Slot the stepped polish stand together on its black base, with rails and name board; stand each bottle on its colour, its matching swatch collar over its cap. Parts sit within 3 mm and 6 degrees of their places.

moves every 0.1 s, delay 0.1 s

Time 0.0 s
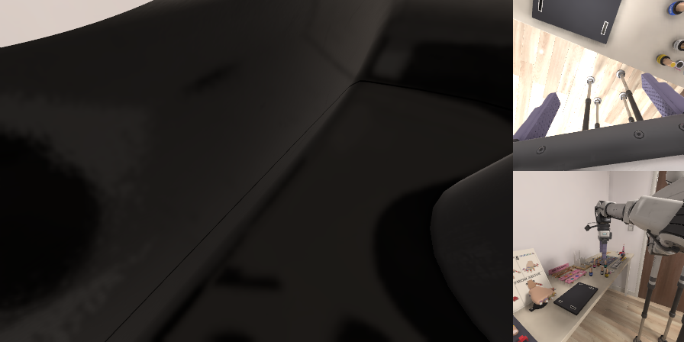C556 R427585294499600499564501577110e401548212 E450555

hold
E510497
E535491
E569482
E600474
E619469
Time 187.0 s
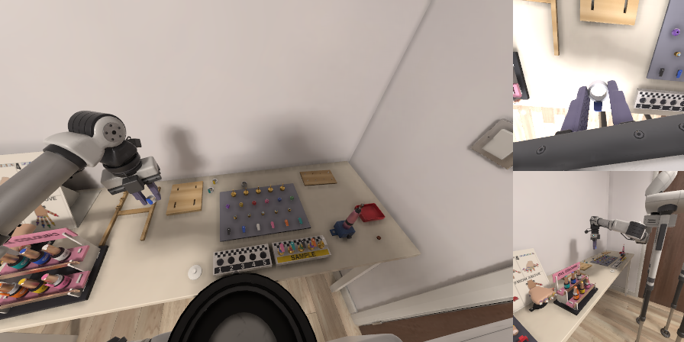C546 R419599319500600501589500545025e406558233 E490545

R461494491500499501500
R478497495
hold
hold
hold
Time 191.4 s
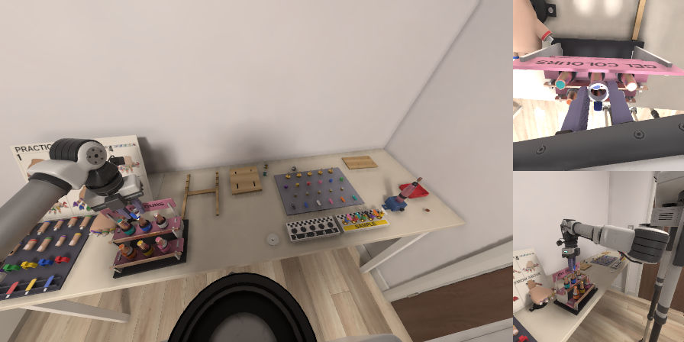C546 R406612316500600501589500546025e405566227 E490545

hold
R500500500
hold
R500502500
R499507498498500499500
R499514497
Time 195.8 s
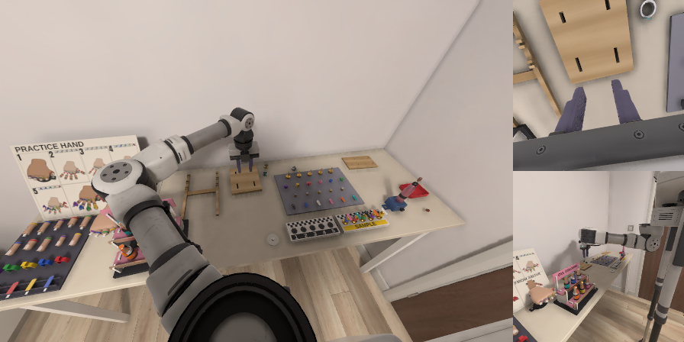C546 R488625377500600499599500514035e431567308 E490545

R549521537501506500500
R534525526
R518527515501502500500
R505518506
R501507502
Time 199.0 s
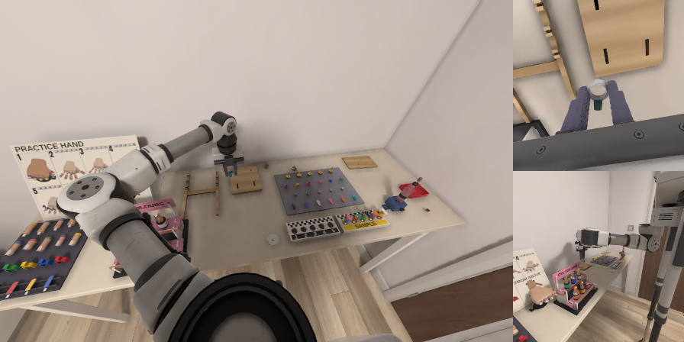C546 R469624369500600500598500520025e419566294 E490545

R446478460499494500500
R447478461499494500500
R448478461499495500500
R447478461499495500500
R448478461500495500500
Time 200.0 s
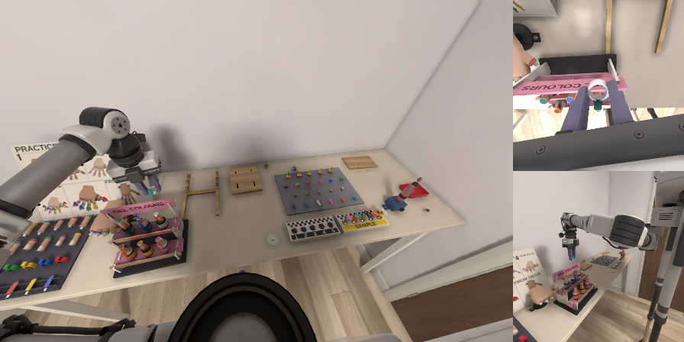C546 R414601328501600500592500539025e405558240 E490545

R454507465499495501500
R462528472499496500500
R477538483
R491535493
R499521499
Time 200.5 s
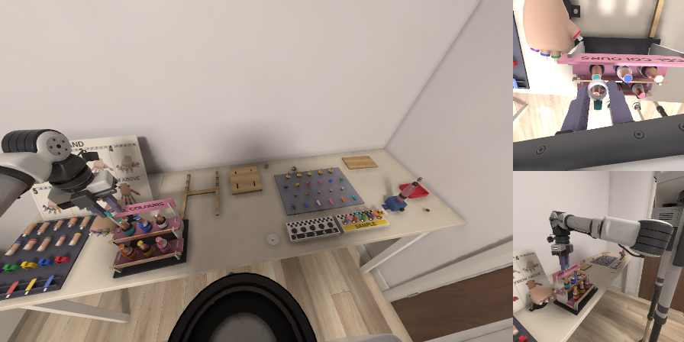C546 R393609313501600499589500545025e406564225 E490545

hold
hold
hold
R501507501500499500500
R501514501
R501517500
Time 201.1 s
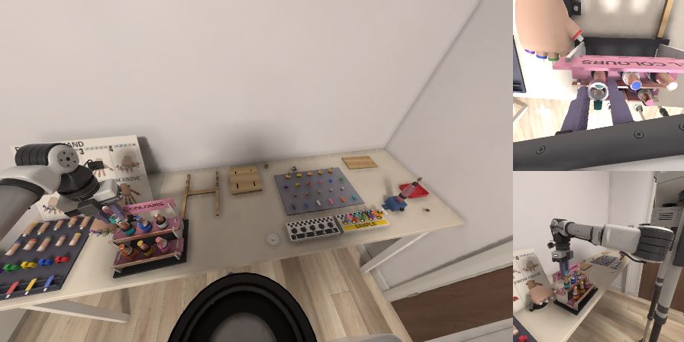C546 R393614313500600499589500546025e406566225 E490545

R501516499
R501515499
R500515500
R500515500
R500514500
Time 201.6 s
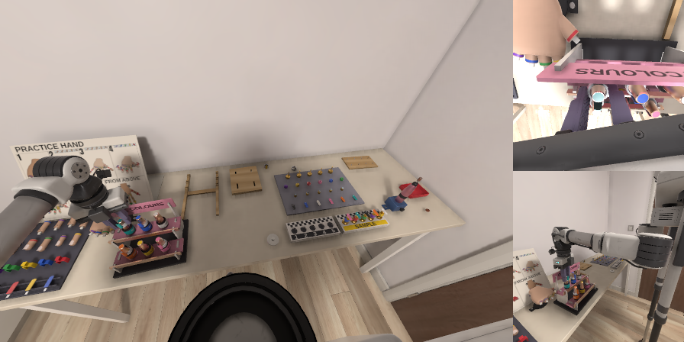C546 R393622313500600499589500546025e406570224 E490545

R500508500
R500503500
R500501500499500500500
hold
hold
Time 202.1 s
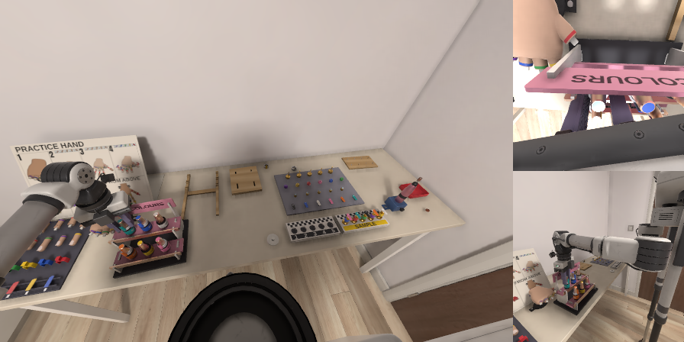C546 R393625313500600499589500546025e405571224 E490545

R500501500500500500510
hold
hold
R500501500
R500497500
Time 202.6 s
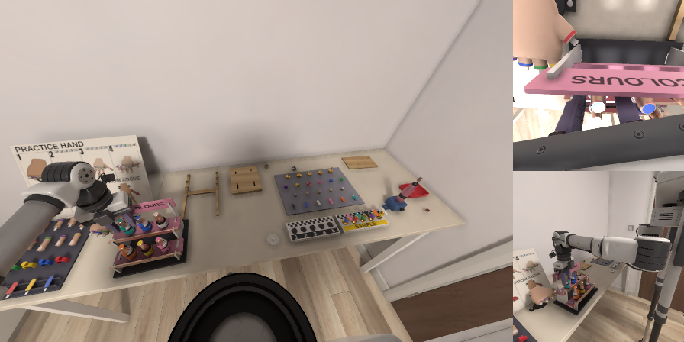C546 R393625313500600499589500546035e405571224 E490545

R500482500
R499465500
R499448500
R503441503
R517454515501501500500
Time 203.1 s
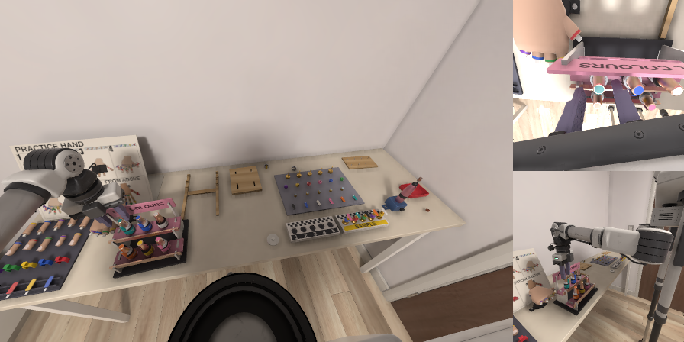C546 R393612313500600499589501546035e406565225 E490545

R534476528502502500500
R545499537502502501500
R549511540502502501500
R551518541503502501500
R552518541503503500500
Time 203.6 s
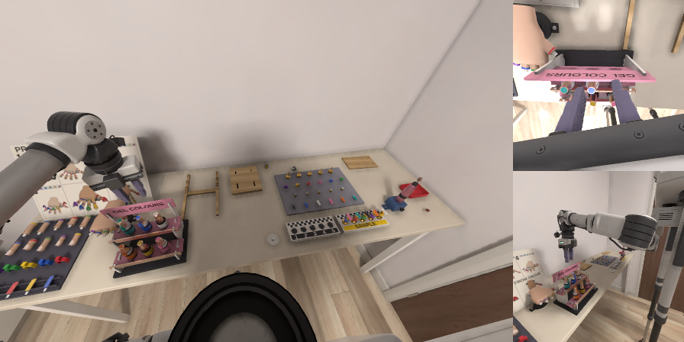C546 R412603328498600502590501543035e405559241 E490545

R552518541503503500500
R551518541503502501500
R551519541503502501500
R551519541503503501500
R551518541503503500500
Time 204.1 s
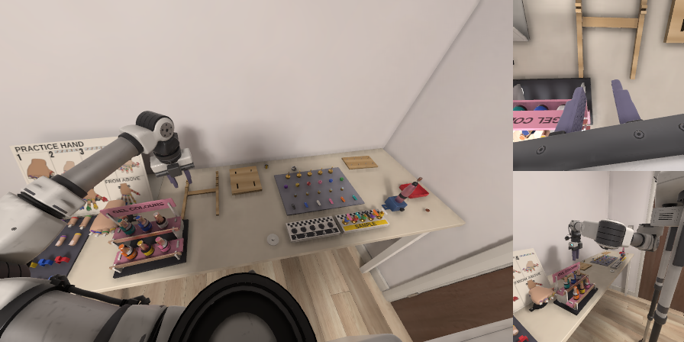C546 R436611347497600506592500540035e406561260 E490545

R551518540503503501500
R550518540503502501500
R551518541503502501500
R550518541503502501500
R551518541503503501500
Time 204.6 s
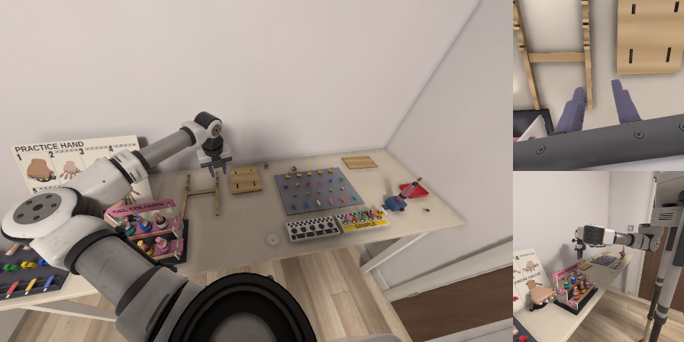C546 R462621368496599511594500535035e415564287 E490545

R551518540503503501500
R550518540503503501503
R550518541503503501500
R550518541503502501500
R549517540503502501500
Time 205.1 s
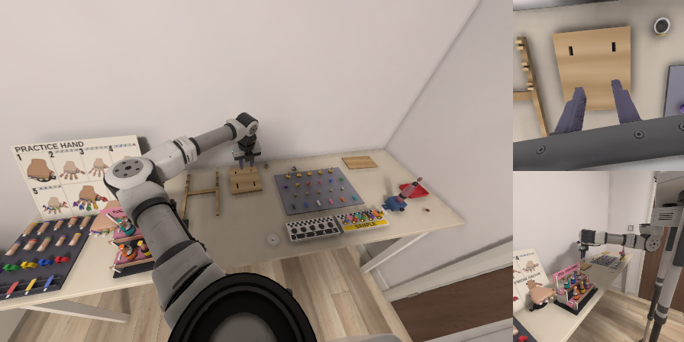C546 R489630389495599515595500531035e434568311 E490545

R546516538503502501500
R538514532503502501500
R528511524
R515505513502501500500
R505501505
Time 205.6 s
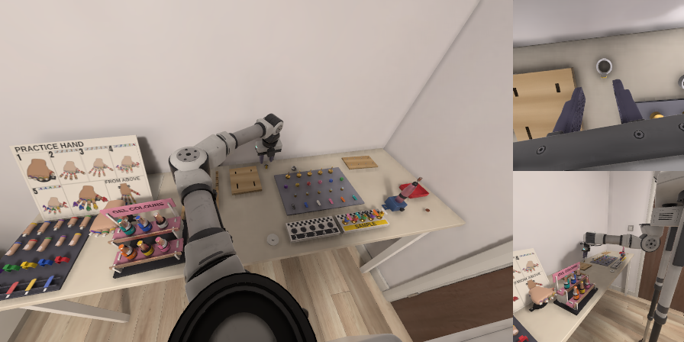C546 R511638407494598519596500528038e457573326 E490545

hold
hold
R497515508500501500500
R495530515500501500496
R496536514
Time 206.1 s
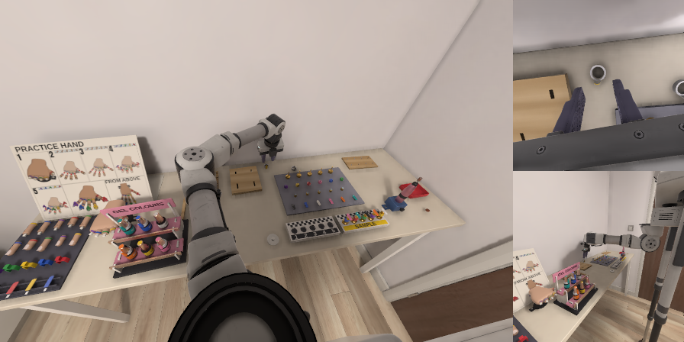C546 R512640409494598521596500527038e459575327 E490545

R498529508
R499516503
hold
hold
R500499500500500500487
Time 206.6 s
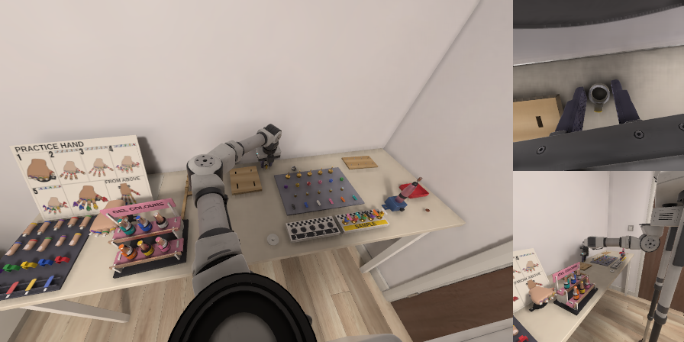C546 R511652413495598520596500527034e463581328 E490545

hold
R500500500
hold
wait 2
R499482499e496494499
R495466495e489485496
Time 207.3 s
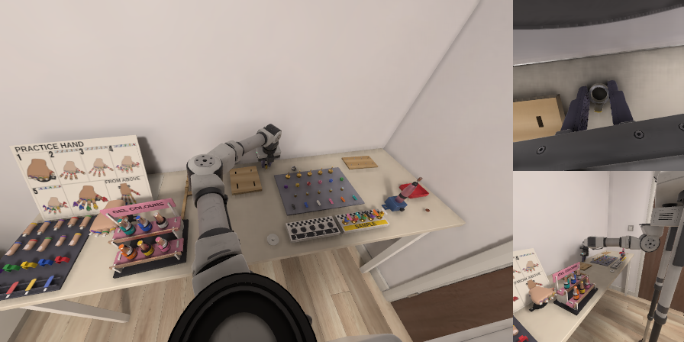C546 R511650413494598520596500527025e462580328 E490545

R483459481500499500500e470480488
R470465466500498500500
R460473456499498500500
R456476454499498499500
R456479452499497499500
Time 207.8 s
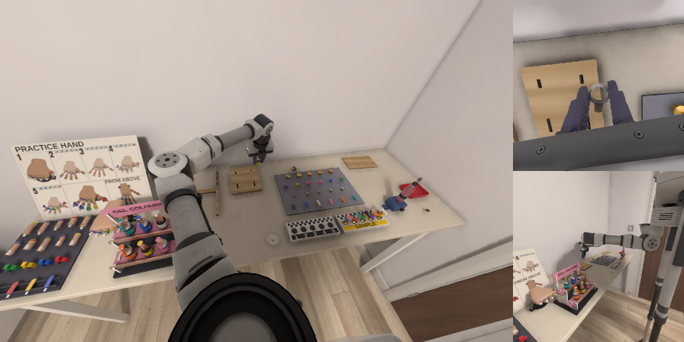C546 R497634399494598521596500529025e446572320 E490545

R456479451499497499500
R456479451499497500500
R456479451499497500500
R455479452499497500500
R455479452499497500500
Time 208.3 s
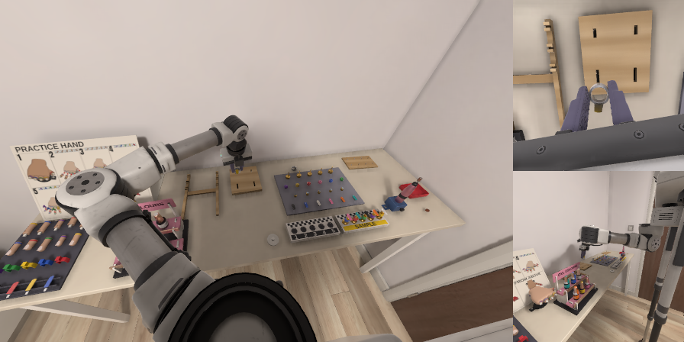C546 R475623374493598521594500533025e422564297 E490545

R455479452499497500500e472492441
R456479451499497500500
R456479452499497499500
R456479452499497499500
R455479452499497500500
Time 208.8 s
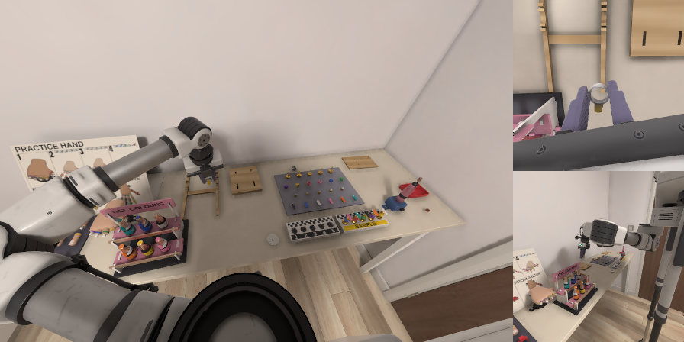C546 R452612349492598520592500538025e408559266 E490545

R455478451500497500500
R455478451500497500500
R455479451
R455482452499498500500
R455486452499497500500
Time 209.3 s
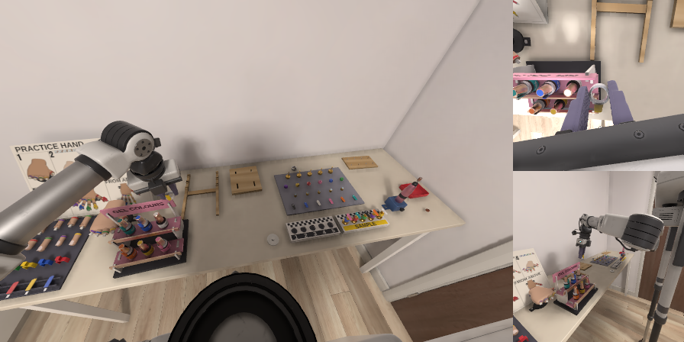C546 R429601324491598519591500542025e406558232 E490545

R456500453500497500500
R459516455500497500500
R469537466
R481551479499499501500
R492551491
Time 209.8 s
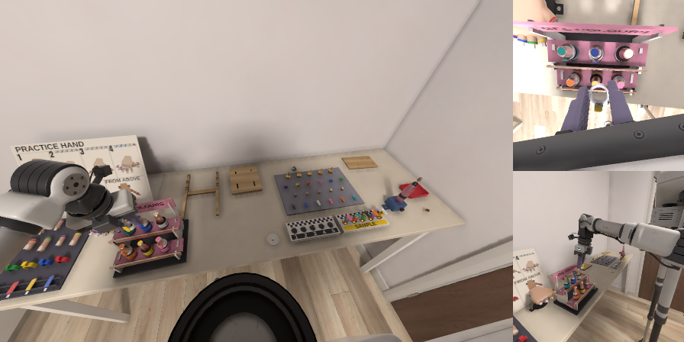C546 R409609303491598519589499546025e412567205 E490545

R497539497e501523494
R500522499
hold
hold
hold
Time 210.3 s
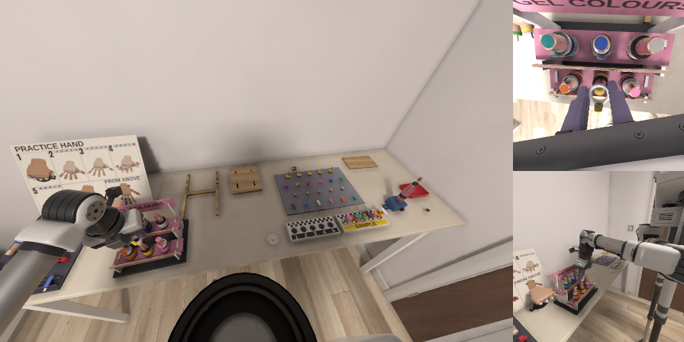C546 R408623302490598518589500546025e414576202 E490545

R499507500
R499514499
R500517499
R500516500
R500516500499500500500
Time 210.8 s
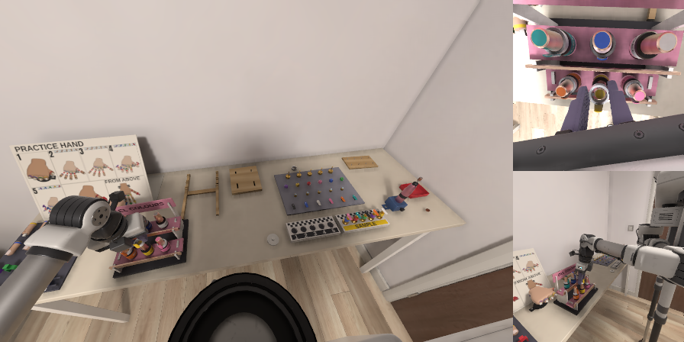C546 R408628302490598518589500546025e414578201 E490545

R500516500
R500516500
R500514500
R500509500
hold
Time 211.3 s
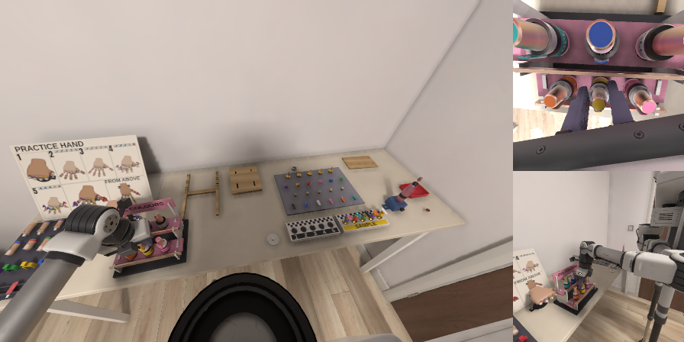C546 R407636302490598517589501546026e414582202 E490545

hold
R500500500
hold
hold
hold
R500500500500500500510
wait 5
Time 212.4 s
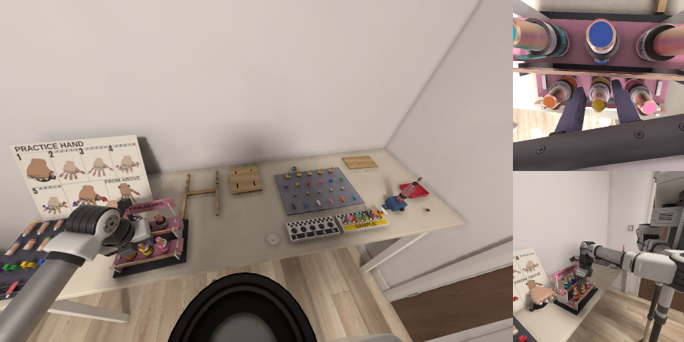C546 R407635302490598517589501546035e414582202 E490545

R500494500
R500478500
R501460500
R503445502
R512444509
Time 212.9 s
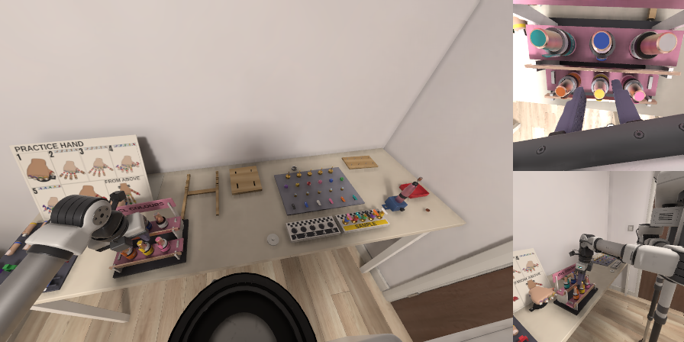C546 R408624302490598517589501546035e414577202 E490545

R529459522499501499500
R545480533498502498500
R553498539498503499500
R555507540498503499500
R556511540498503499500
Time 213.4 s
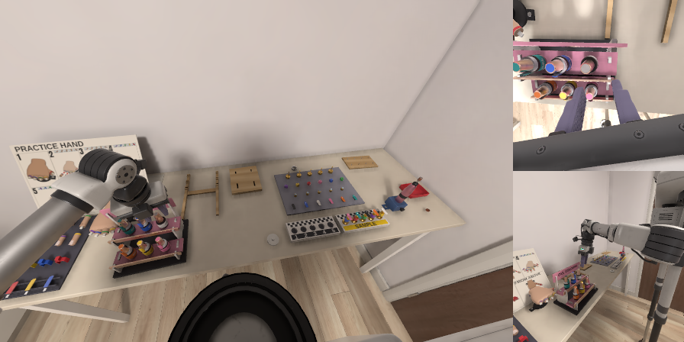C546 R427611315492598515590501543035e408565218 E490545

R555512540498502499500
R555512540498502499500
R555511539498503498500
R556511539498503498500
R555511539499503499500
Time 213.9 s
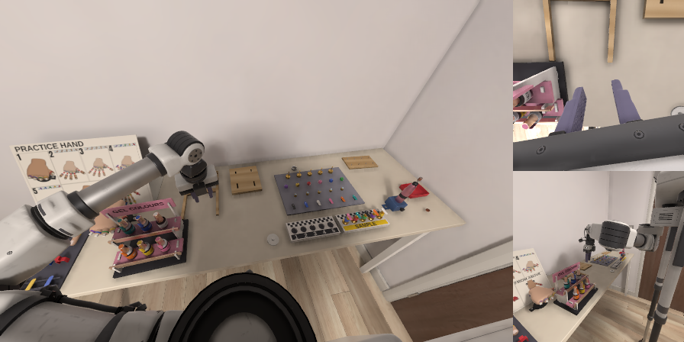C546 R455617336494599511592501539035e405561253 E490545

R555512540499503499500
R555511540498503499500
R555511539498503499500
R555512539498503499500e535509561
R555512539499503499500e539511557
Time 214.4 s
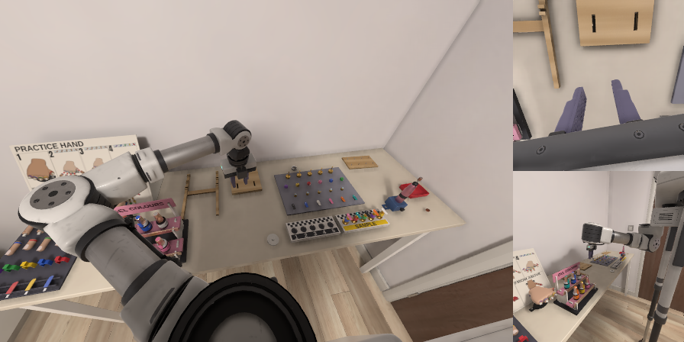C546 R484622356496600508594501535035e417561289 E490545

R554512539499502499500e543511553
R554511540499502499500
R554512540498503499503
R554511540498503499500
R554511539499503499500
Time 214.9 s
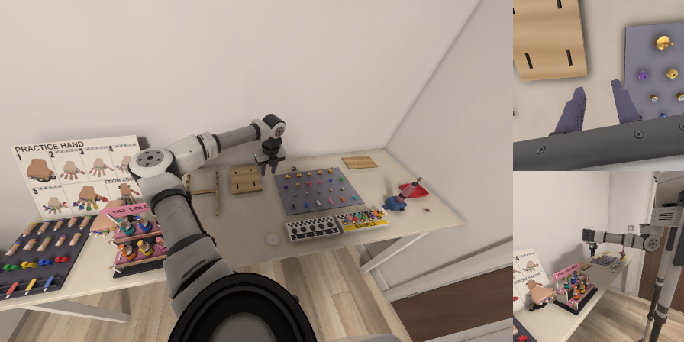C546 R516629378498600503595501530035e447568320 E490545

R554511539499503499500
R553511540499503499503
R552511539499503499500
R546513535499502499500
R534515527
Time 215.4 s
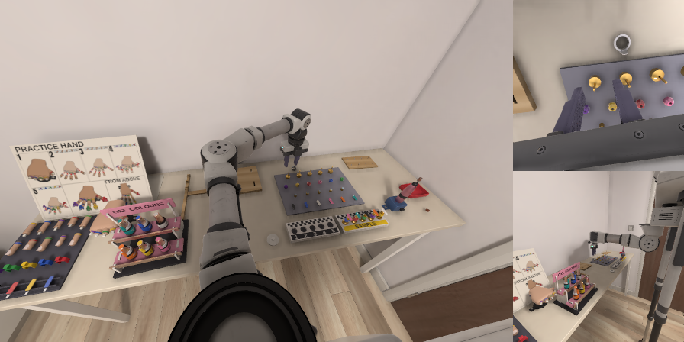C546 R541634396500600500597500526038e474572332 E490545

R520515517500501500500
R508509508
hold
hold
R497515508501498500500
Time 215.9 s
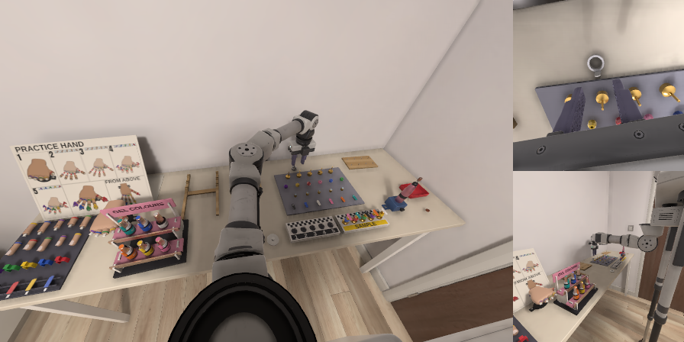C546 R549639402500600500597500525038e491576334 E490545

R495530515501497500496
R496536514500497500500
R498528508
R499516503
R499506501
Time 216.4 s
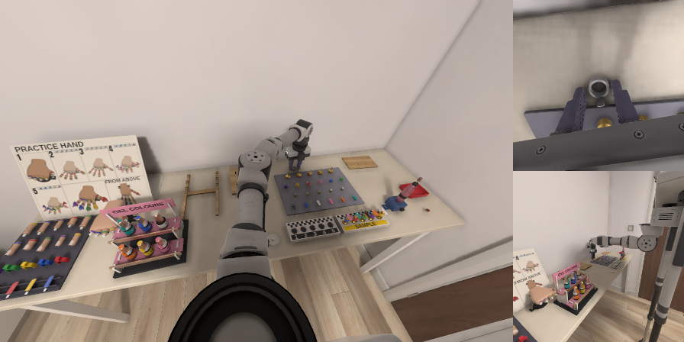C546 R547652407500600500596500528034e496583334 E490545

hold
R500500500500500500488
R500499500
hold
hold
